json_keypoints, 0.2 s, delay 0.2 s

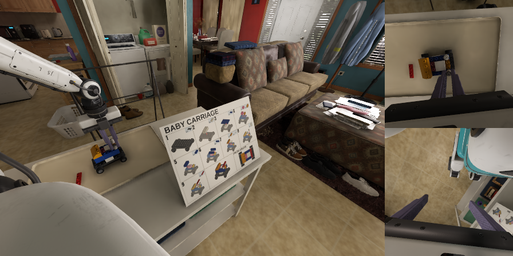R 242 -185 285, 0 0 -100, 0 100 0, 128. L 296 570 105, 2 5 -100, 96 -28 1, 14. Base. Head 35 38. Camera 140 50 530, 65 45 -62, 57 -82 0
{"right": {"points": [241.9, -185.0, 405.1, 242.0, -258.6, 284.9, 242.0, -110.6, 285.4]}, "left": {"points": [293.5, 563.5, 224.7, 312.4, 564.8, 105.0, 279.6, 574.5, 104.8]}, "base": [0.0, 0.0, 0.000], "head": [0.611, 0.663]}

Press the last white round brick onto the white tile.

{"right": {"points": [242.1, -185.0, 405.1, 242.2, -258.7, 284.9, 242.2, -110.7, 285.3]}, "left": {"points": [294.5, 568.4, 222.9, 305.1, 566.7, 103.0, 285.6, 572.5, 102.9]}, "base": [-0.2, 0.0, 0.000]}
